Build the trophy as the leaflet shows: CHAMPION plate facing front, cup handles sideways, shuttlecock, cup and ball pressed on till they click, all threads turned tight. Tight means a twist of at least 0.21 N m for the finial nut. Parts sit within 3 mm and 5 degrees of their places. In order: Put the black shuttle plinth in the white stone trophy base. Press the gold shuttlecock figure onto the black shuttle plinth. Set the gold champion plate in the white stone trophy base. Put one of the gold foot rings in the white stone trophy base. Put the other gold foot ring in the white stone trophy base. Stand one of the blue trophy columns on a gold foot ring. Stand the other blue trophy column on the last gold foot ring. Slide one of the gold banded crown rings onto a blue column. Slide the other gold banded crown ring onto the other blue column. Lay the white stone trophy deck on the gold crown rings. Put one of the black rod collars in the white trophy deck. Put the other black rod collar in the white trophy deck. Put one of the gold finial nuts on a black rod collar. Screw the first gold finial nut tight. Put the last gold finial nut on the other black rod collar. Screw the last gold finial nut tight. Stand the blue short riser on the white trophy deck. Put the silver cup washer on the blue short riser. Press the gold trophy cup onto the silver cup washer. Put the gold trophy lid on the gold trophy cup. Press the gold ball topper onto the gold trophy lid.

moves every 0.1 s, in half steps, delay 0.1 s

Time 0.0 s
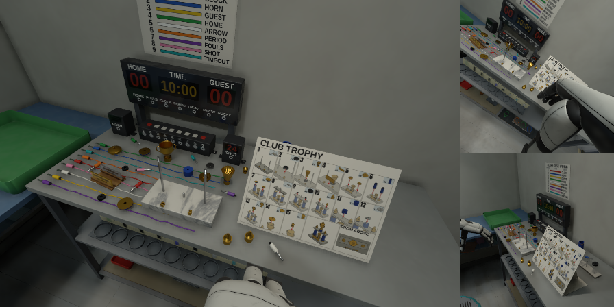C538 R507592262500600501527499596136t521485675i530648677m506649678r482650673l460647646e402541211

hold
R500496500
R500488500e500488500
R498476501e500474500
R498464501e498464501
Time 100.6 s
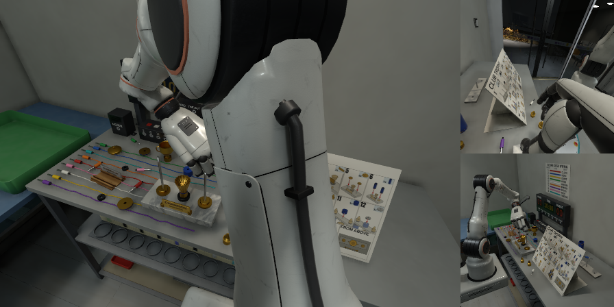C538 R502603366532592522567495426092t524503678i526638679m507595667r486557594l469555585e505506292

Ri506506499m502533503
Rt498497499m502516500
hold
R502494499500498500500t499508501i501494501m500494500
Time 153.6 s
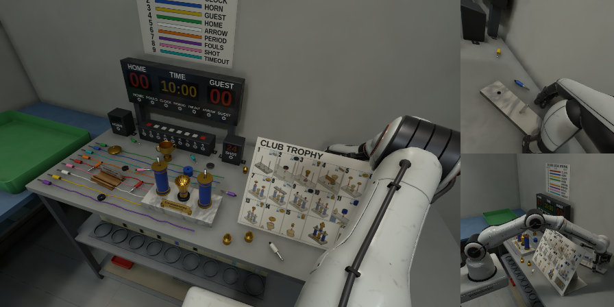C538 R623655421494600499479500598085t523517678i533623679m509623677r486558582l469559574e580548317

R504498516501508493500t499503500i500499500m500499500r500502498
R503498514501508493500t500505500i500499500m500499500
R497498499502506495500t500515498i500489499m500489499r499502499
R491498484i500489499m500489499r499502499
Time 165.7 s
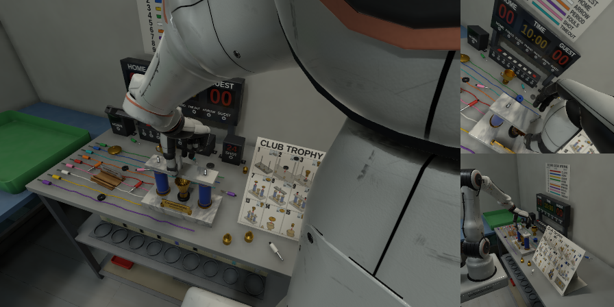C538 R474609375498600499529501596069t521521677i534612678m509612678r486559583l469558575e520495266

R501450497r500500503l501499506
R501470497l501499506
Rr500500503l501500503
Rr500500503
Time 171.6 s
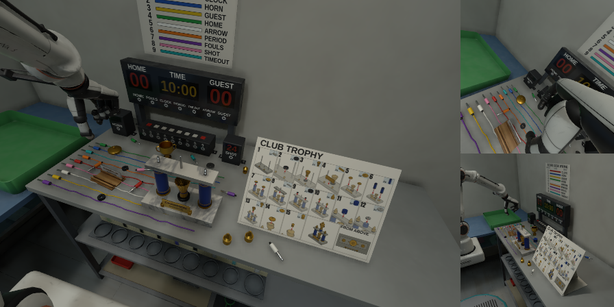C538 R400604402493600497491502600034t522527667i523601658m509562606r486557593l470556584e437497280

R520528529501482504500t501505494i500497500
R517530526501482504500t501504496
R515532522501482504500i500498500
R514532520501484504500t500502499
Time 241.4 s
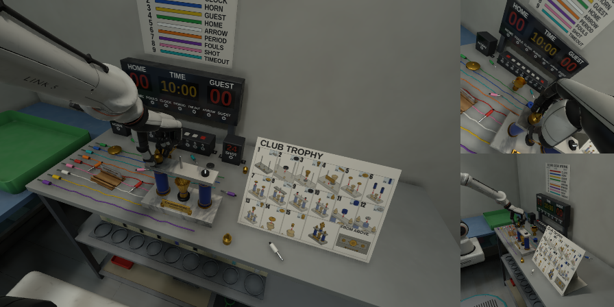C538 R454610379501600499529501596031t521540677i534593678m509593678r486557594l469555584e442494258

R502498499501474502500
R504498499501476502500
R502498499503476501500
R502498499503472501500
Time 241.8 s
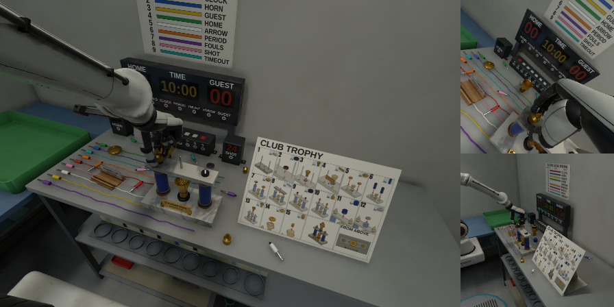C538 R454610379500600499510501600031t521540677i534593678m509593678r486557594l469555584e442494258

R502498499501472502500
R503498501501472502500
R502498499500470500500
R502498499498472501500
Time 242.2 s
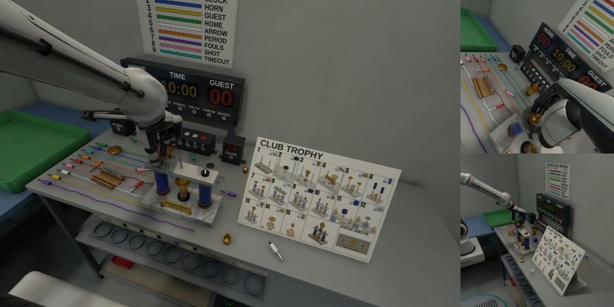C538 R455610380500600500488500599031t521541677i534593678m509593678r486557594l469555584e442494260

R502498499499468503500
R502500499501456502500
R502500499501448502500
R502500499498440501500
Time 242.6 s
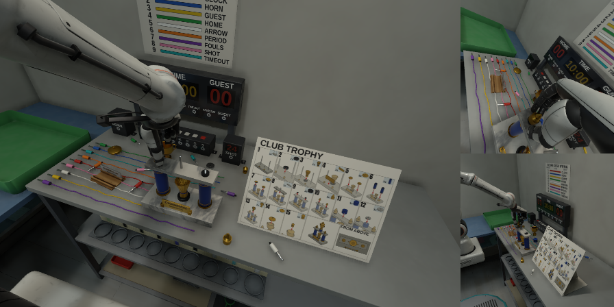C538 R454610380500600501459500591031t521541677i534593678m509593678r486557594l469555584e444494265

R504500499498428501500
R504500499499420503500
R504500500499416503500
R504502500496424501500t500505500i500495500m500495500
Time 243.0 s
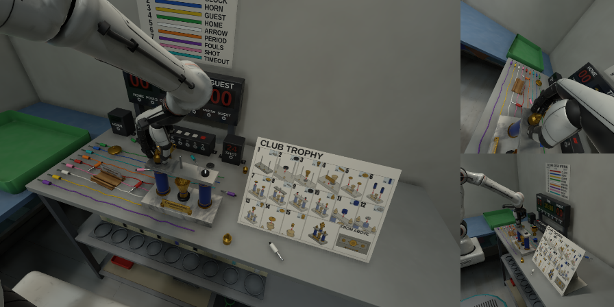C538 R455609380500600502417499555031t521541677i534593678m509593678r486557594l469555584e450497278

R502502499496450500500i500494500
R501502497496474500500t500505500i500494500m500495500
Rt500505500i500499500m500494500
Rm500499500
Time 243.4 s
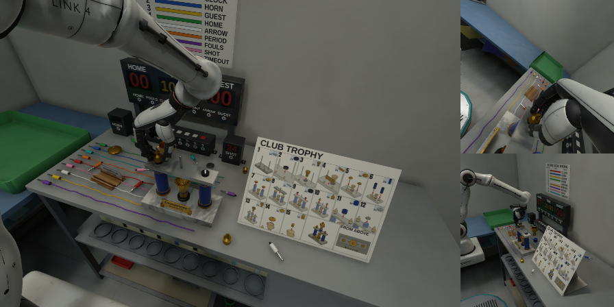C538 R455610381500600501403500525022t521545677i534589679m509589678r486557594l469555584e454500290

R503500497498500501500t500501499i499497499m500498499
Rt501506498i499493498m499496498r500500498l501500499
Rt501511497i499490498m499492497r500500496l501501496
R500498496500512500500t502514496i498490497m499491497r500500496
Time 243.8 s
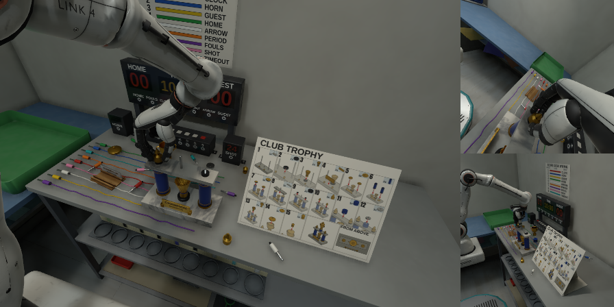C538 R455610381500600500403500525020t521547676i534588678m509588678r486557593l470555584e455501291

R500498496500538500500m500492497r500500496l501501496
R502500495500560500500r500500496l501501497
R502498495502570499500t501514496i499492498r500500496l501501497
R502498495501570497500r500501496l500501497
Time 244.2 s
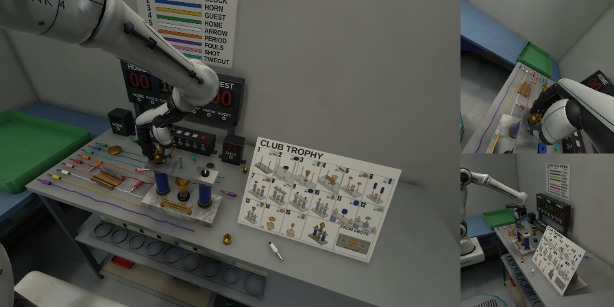C538 R455610380499600499416500555018t522548676i534587678m509587678r486557587l470557579e452498284

R500498496501570497500r499501496l500501497
R500498496504568499500
R500498496504562499500r499501496l500501497
R500500496501558497500
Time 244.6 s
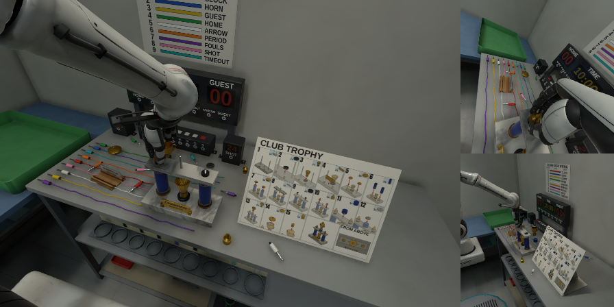C538 R455610380499600499454500589018t522548676i534587678m509587678r486558583l470558575e446495271

R500500496501548497500r500502497l500501497
R500500496501538497500
R503500497501532497500
R503500497501532497500t500513496i498491497r499502499
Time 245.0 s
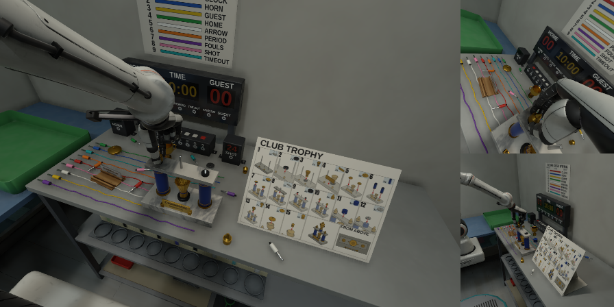C538 R454610380499600499486500599018t522548676i534587678m509587678r486559580l469559572e443494262

R500500496501532497500
R501500497501528497500
R501500497499526498500
R501500497499526498500
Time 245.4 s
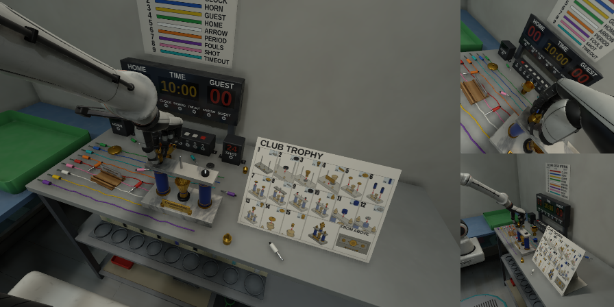C538 R454610380499600500509500600018t522548676i534587678m509587678r485561579l469560572e442494259

R503500497500526500500
R503500497500526500500
R501500497499528498500
R501500497499532498500
